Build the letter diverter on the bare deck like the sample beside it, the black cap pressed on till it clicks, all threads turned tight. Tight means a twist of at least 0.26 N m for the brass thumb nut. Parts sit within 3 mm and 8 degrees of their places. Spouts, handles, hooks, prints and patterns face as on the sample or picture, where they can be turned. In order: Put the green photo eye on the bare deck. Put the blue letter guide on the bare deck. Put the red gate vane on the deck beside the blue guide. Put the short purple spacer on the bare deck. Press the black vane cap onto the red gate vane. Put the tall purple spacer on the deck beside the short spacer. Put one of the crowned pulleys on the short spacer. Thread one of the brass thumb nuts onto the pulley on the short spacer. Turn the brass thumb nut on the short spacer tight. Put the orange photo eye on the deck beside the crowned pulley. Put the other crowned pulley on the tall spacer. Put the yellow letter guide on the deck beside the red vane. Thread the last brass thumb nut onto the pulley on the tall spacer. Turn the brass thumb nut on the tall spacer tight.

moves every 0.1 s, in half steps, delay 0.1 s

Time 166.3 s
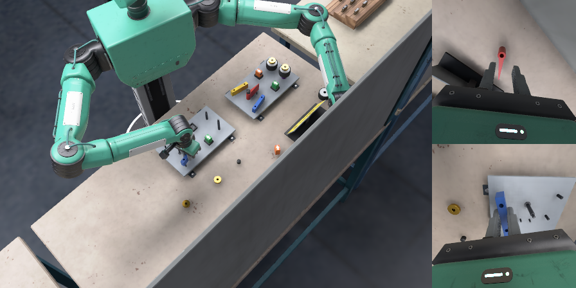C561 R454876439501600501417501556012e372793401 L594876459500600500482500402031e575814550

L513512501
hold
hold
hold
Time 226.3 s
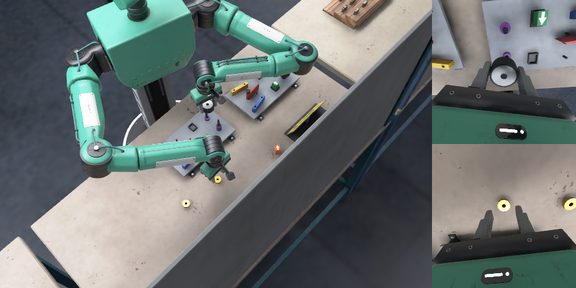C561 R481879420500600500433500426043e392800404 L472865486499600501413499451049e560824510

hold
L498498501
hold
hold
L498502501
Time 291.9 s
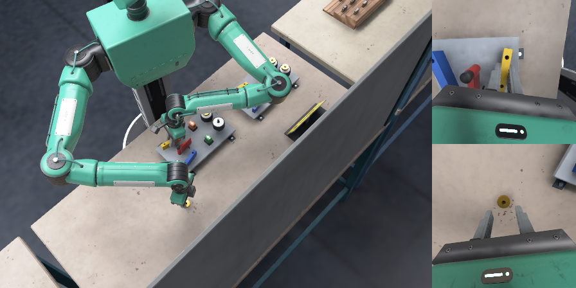C561 R452879397500600500529500596043e361807401 L436881458477596486447500585012e538833487

R495530503 L501500504500500500510
R493538505 L501498504
R495538506501498502500
R496534505
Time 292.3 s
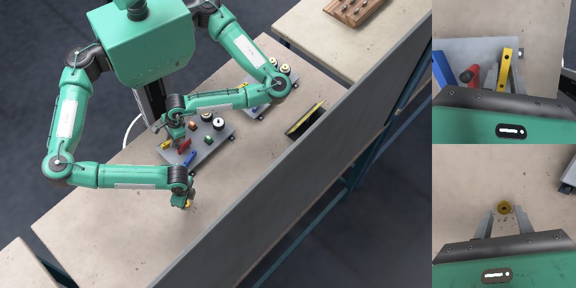C561 R451888398499600501528500596043e360811401 L436881458477596486447500585022e538833487

R499526503
R501512502
R499502503
R499498503
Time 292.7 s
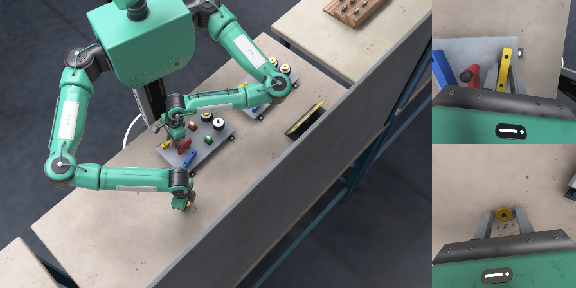C561 R451891398499600500528500596043e361813401 L436881458477596486447500585022e538833487

R499498503498500501481
hold
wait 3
R501498502500500500495
hold
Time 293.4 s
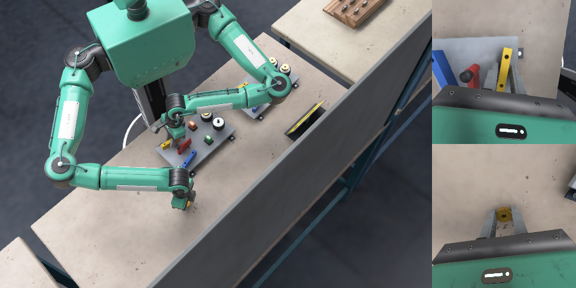C561 R451891398499600500528500596028e361813401 L436881458477596486447500585022e538833487

hold
R499498503
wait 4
L501472502
L507446503500498500500
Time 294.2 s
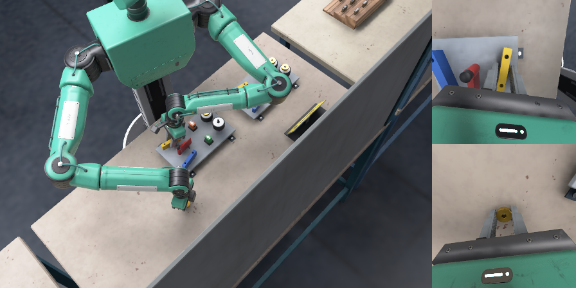C561 R451891397499600500528500596028e361813401 L436881458477596486447500585022e538832486

L525432505503492501500
R499498503 L546430507503484501540
R499498503 L569436508504470502540
L586446511505460504540
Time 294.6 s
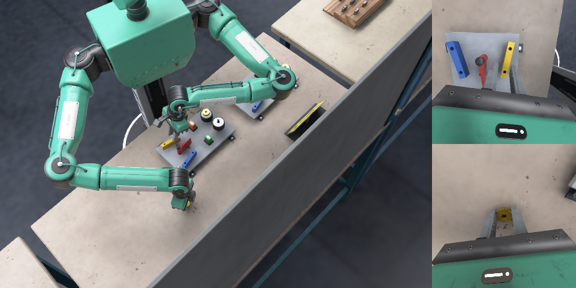C561 R451891397499600500528500596028e361813401 L445864459478596485436498577044e545824491

L596452512505458504526e569468571
R499494503 L598454512507458503500
R501476504e502484499 L601458513507456503500
R502454510499498498500 L600466511506458501500
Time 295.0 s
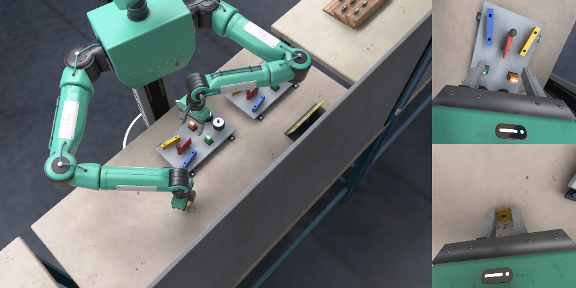C561 R451889398499600500528500596028e361812401 L467854461481597482415493551070e560817508

R509448528500484500500 L603474511507456500500
R517452546500468500500 L606482512510454500500
R526460562500452500500 L606490512510456500500
R530468572498440501500 L607496511509456499500
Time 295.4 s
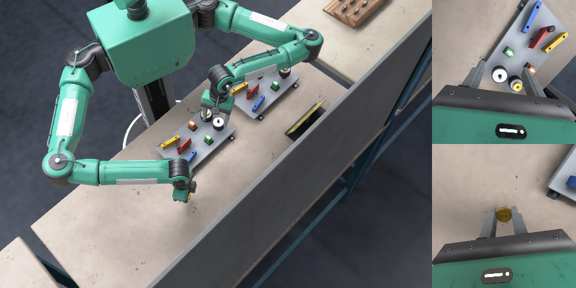C561 R454880405500600500511500599028e363807400 L487850463485597483403490523070e570814528

R532472578498434501500 L606500512509456499500
R533474586500432500500 L607502514509454499500
R533476586501434502500 L604502513509454499500e515490570
R535474585501432502500e562484506 L607504514510454498500e511488565
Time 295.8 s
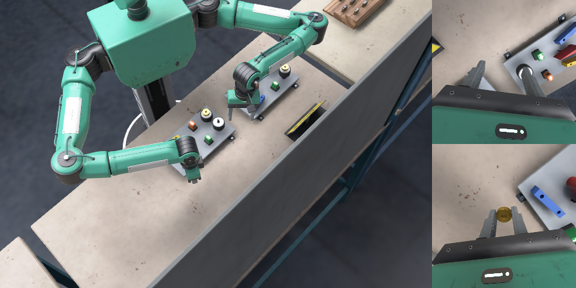C561 R461874422499600499461501592028e374804401 L511851465491599486401489489070e575813546

R535474585500432500500e563482507 L607506514512456496500e506492551
R533476586500432500500e563486510 L604508513512456496500e505494545
R532476585500432500500 L604508513512456496500
R534474584500434500500 L600506511511456495500
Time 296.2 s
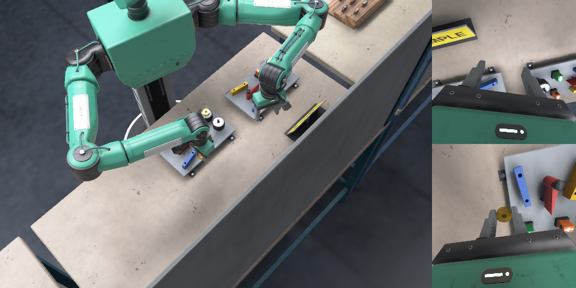C561 R469869441499600498420500560028e388800403 L536853468496600493411493455070e576811557

R533474586500434500500 L583508511511458495500
R533474586501432502500 L563510510509464496500
R531476580501434502500 L543514506506480498500
R528480575500436500500 L531518503502492499500
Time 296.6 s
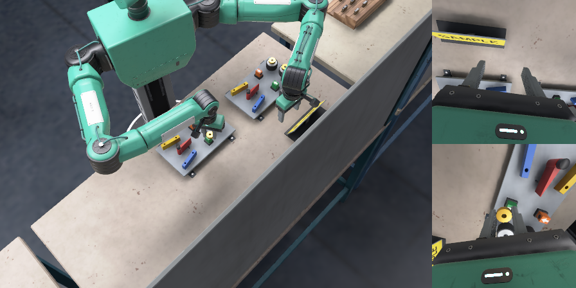C561 R478864460499600498401499513028e404798408 L553855470499600500428499431070e576811560

R522486563500444500500 L517512503
R515492546500454500500
R510502532502474499500
R506510523
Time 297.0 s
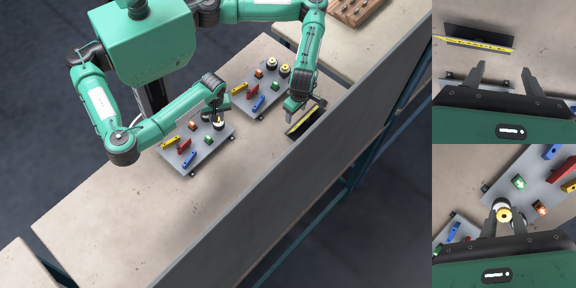C561 R483861472499600498403499474028e413798413 L557858471500600500429500430070e576812561

R504508512
hold
hold
R496500501
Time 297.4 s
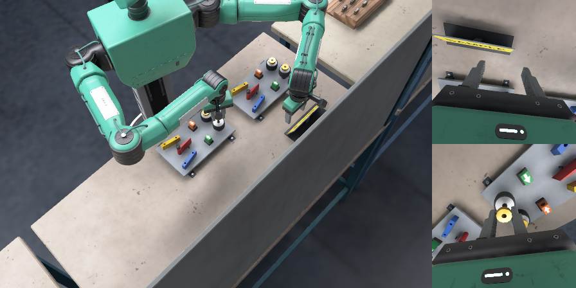C561 R484863474500600499404499473028e415799413 L557857471500600500429500430070e576812561

hold
hold
L494498499
R494498499
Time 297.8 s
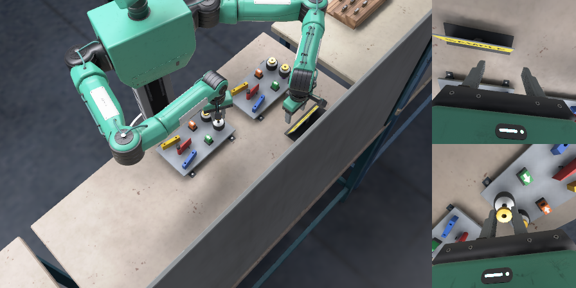C561 R484863474500600499404499473028e414799413 L556857471500600500429500430070e576812561

hold
R497498499
hold
hold
R498500501
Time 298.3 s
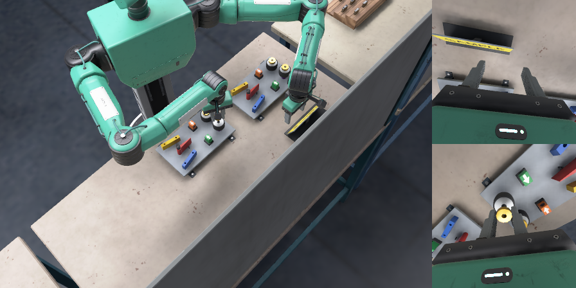C561 R483863474500600499404499473028e414799413 L556858471500600500429500430070e576812561

R497504499498500501500
R497508499
R498508501
R498508501
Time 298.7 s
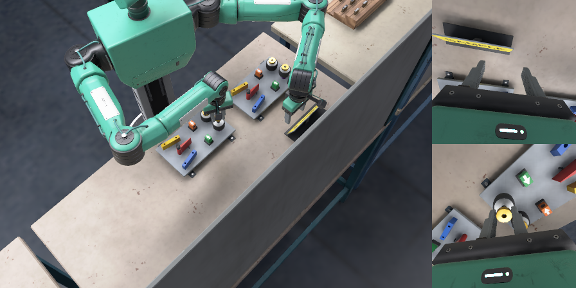C561 R484865474499600498404499473028e415800413 L556858471500600500429500430070e576812561

R497506499
R497506499
R498508501
R497508502
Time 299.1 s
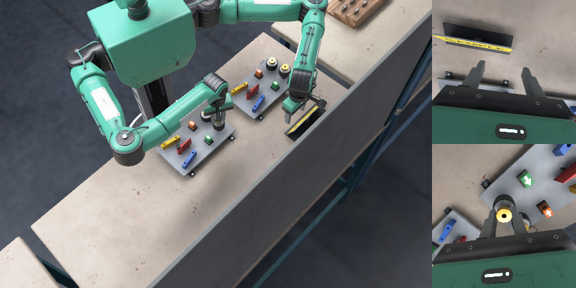C561 R484867474499600498404499473028e415801413 L556858471500600500429500430070e576812561

R496508501
R497506499
hold
L497498499
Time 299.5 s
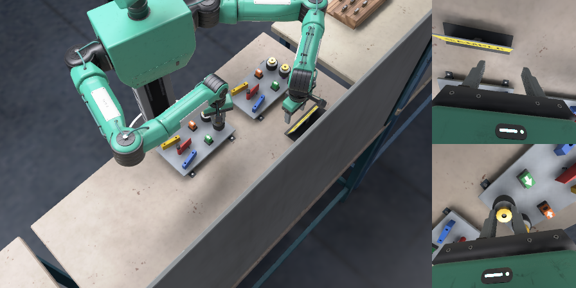C561 R483868474499600498404499473028e415801413 L556857471500600500429500430070e576812561

L497498499
hold
R498504501500524500500
R497504499499570498500
R496504501501600497500
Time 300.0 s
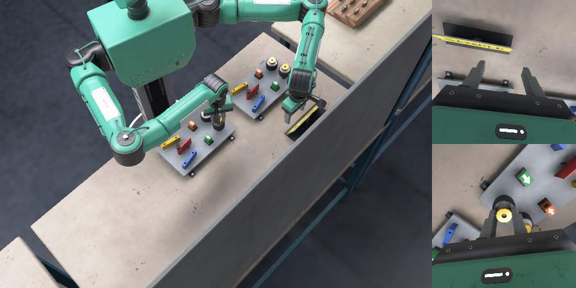C561 R483868474499600498400499507028e415802413 L556857471500600500429500430070e576812561

R496504501501610497500e496500498
R497504502499610498500 Le501496497
R497504502499610498500
R497504502498612497500
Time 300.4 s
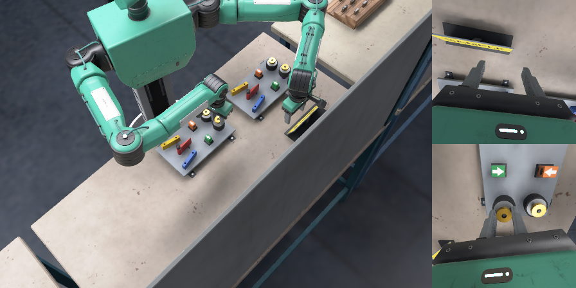C561 R483868474499600498439501579027e415801413 L556857470500600500429500430070e576811561

R497504502498612497500
R498504501501610497500
R498504501501612497500
R498504501499612498500
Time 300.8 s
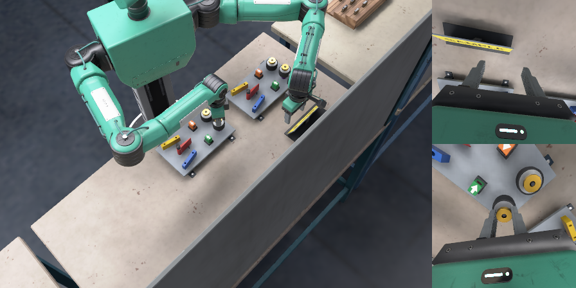C561 R483868474499600499507501600027e415801413 L556857471500600500429500430070e576811561

R498502501499612498500
R498504501499612498500
R498504501499610498500
R498504501499614498500
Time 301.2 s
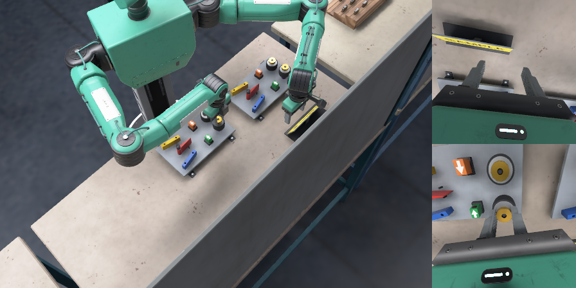C561 R483868474499600498579502561027e415802413 L556857471500600500429500430070e576811561

R498504501499612498500
R498504501499612496500
R498504501499610496500
R498502501499588498500
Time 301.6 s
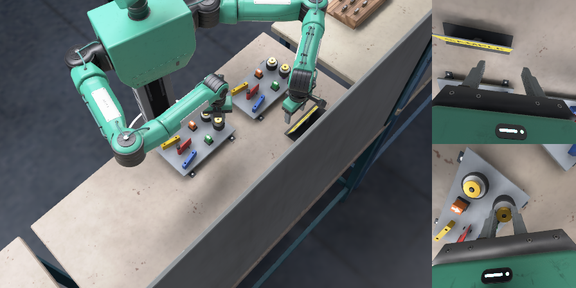C561 R483868474499600499596501474027e415803413 L556857470500600500429500430070e576811561

R498502501499542498500
hold
R498502501499502498500
hold
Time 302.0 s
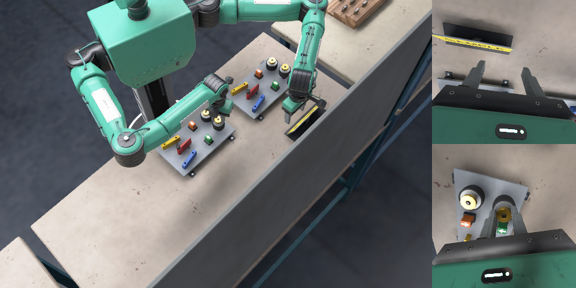C561 R483868474499600499593501464027e415803413 L556857470500600500429500430070e576811561

hold
R497500499499500498510
R497498499499498498500
R497498499499484498500
R497498499500464500500
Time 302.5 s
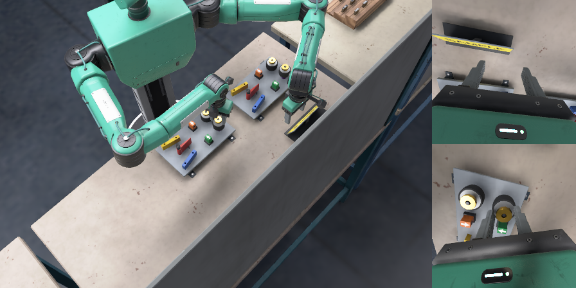C561 R483868474499600498594500466037e415803413 L556858470500600500429500430070e576811561

R497498499500430500500
R498498501500400500500
R497498502498386501500
R497498502499384503500
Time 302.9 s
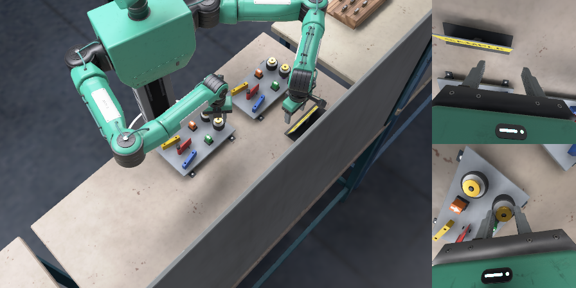C561 R483868474499600498594501535037e415803413 L556857470500600500429500430070e576811561

R498498501499382503500e499496498
R497498499501384502500
R496500501501382502500
R497500502500382500500
